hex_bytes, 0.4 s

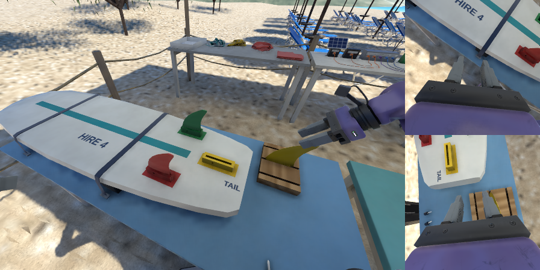R 321 318 334, -60 76 25, 39 0 92, 45. L -445 290 163, -3 77 64, 100 0 5, 40. Base. Head -7 42. Camera 578, 0 67 74, 100 0 0

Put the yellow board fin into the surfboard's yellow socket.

4A8A6D68D8007F481A867800800800800800800929800800800800800
